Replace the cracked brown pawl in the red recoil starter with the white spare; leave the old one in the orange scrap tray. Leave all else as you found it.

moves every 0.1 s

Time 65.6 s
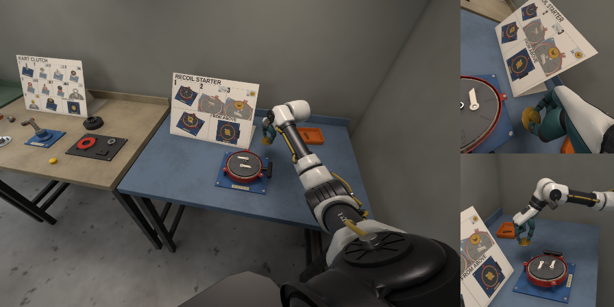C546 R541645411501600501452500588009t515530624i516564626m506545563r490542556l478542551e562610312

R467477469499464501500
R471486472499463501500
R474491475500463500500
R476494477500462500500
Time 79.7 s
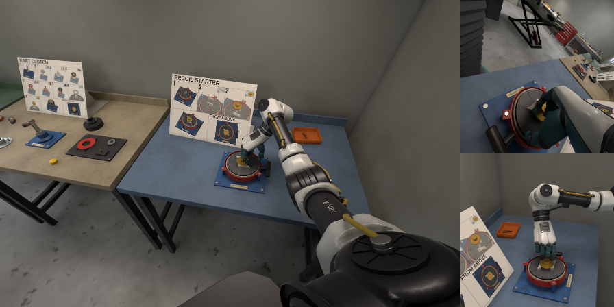C546 R522653391501600499403501474028t515512625i521565624m506544574r490541566l479539560e548605323

R491499532i493539502
R500502528i490535499
R504502522i485533497
R505501514i480527496
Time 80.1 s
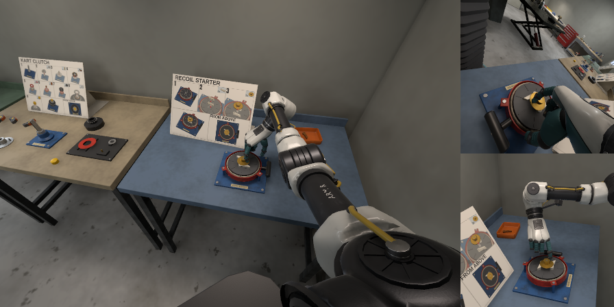C546 R527653395500600498404500472039t515511625i531587625m506544574r490541566l479539560e543594331

R501496509i474521495
R496489507i471514495
R492484506i469507496
R489480505503504501500i467503496
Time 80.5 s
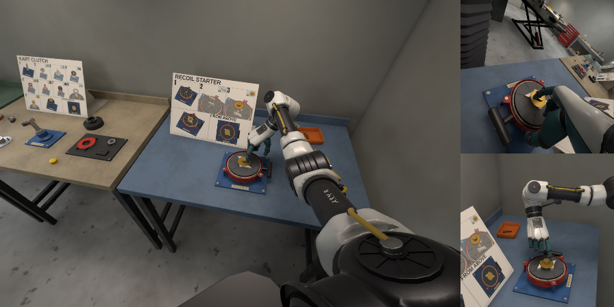C546 R530652393502600499404502471042t515511625i531594626m506544574r490541566l479539560e547597326

R480482500502500502500i468500496
R469486495501495503500i476505497
R461491491501492503500t501510499i487494500m500500498r500500499l500500498
R459493491501492503500t502522497i494485498m500500497r500500497
